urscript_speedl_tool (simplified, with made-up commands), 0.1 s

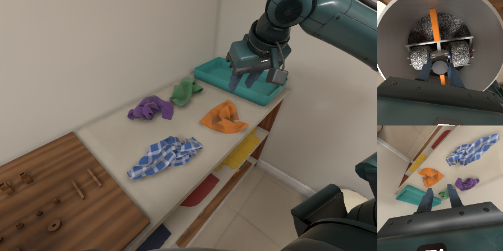R 132 220 408, -7 90 43, -96 5 -28, 36. L -567 365 -49, 0 100 0, 89 0 45, 38. Base. Camera 1432, 0 66 75, 100 0 0

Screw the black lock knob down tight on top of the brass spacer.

right: speedl(in_tool([0.000, 0.000, 0.000, 0.00, 0.00, 0.00]), a=5)
right: rq_move(172)
left: speedl(in_tool([0.000, 0.000, 0.000, 0.00, 0.00, 0.00]), a=5)
left: rq_move(132)
set_base([0.000, 0.000, 0.00])
